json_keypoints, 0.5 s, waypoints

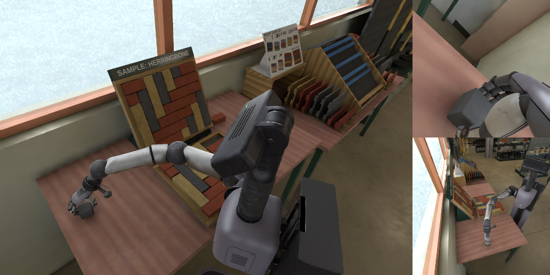R 655 -7 833, 0 0 -100, 67 74 0, 53, tips 13 6 104, 18 72 105, 4 72 106, -10 73 102. Base. Camera 82 379 1720, 19 -72 -66, -95 -30 6
{"arm": {"points": [655.2, -7.3, 953.3, 630.6, -34.7, 833.4, 679.6, 19.8, 833.3], "thumb": [12.7, 6.3, 104.4], "index": [17.6, 72.3, 105.2], "middle": [3.5, 72.1, 105.5], "ring": [-10.2, 72.8, 102.5]}, "base": [0.0, 0.0, 0.000]}

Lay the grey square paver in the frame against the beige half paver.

{"arm": {"points": [655.2, -7.3, 953.5, 638.0, -26.6, 833.5, 672.3, 11.6, 833.5], "thumb": [12.8, 19.9, 103.5], "index": [17.6, 63.7, 105.3], "middle": [3.6, 65.8, 104.7], "ring": [-10.2, 63.2, 102.5]}}
